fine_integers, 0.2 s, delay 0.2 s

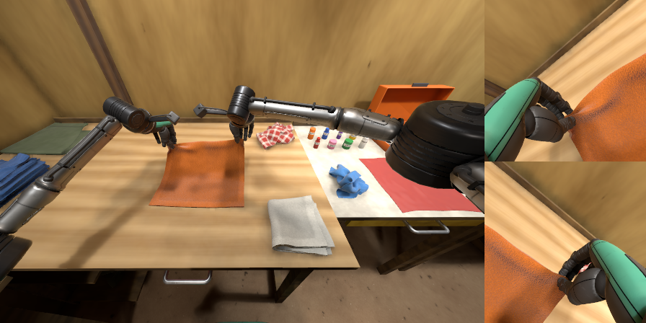R 652 18 934, 12 0 -99, 99 0 12, 0, tips 16 45 122, 19 61 125, 4 60 125, -13 55 122, -28 57 109. L 648 260 915, 11 0 -99, -99 0 -11, 0, tips 19 -42 123, 21 -59 127, 3 -53 125, -13 -47 122, -28 -50 109. Base. Head 0 32. Camera 165 0 1261, 75 0 -66, 0 -100 0
65233,1780,93396,21591,21537,1303,44,1587,4472,12173,1863,6077,12529,419,5955,12462,-1255,5453,12213,-2785,5660,10916,64777,25998,91527,-21573,21643,-1205,0,1864,-4237,12340,2077,-5912,12727,334,-5314,12463,-1292,-4718,12195,-2768,-4981,10936,0,0,0,14,5514

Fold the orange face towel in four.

64295,1870,93531,21557,21483,1389,0,1895,6938,10842,1954,4126,11734,452,5133,12111,-1249,5487,12194,-2783,5655,10917,63835,26086,91693,-21524,21596,-1295,0,1978,-7266,10709,1977,-3341,11592,446,-4557,12043,-1292,-4712,12195,-2768,-5023,10936,12,-22,0,-2,5528
